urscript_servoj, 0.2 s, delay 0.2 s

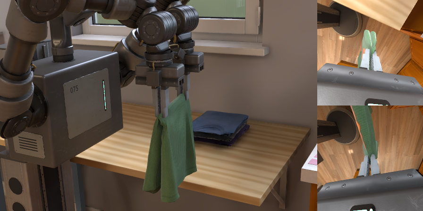R joints 148 12 -118 106 -60 50 -92, 439 -103 321, 0 0 -100, 99 10 0, 6. L joints 141 8 -104 103 -71 48 103, 423 53 320, 0 0 -100, 99 11 0, 6. Torso joints 635. Base. Camera 948 -1011 662, -47 83 -30, 87 48 -4
servoj([2.5761, 0.2146, -2.0574, 1.8571, -1.0487, 0.8711, -1.6142]) # right
rq_move(242) # right
servoj([2.4569, 0.1476, -1.8179, 1.8011, -1.2435, 0.8308, 1.7923]) # left
rq_move(240) # left
set_torso([0.635])
set_base([0.000, 0.000, 0.0000])

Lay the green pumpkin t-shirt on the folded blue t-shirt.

servoj([2.5773, 0.2163, -2.0557, 1.8603, -1.0491, 0.8709, -1.6102]) # right
rq_move(246) # right
servoj([2.4581, 0.1483, -1.8167, 1.8031, -1.2433, 0.8312, 1.7915]) # left
rq_move(246) # left
set_base([0.098, 0.000, 0.0013])
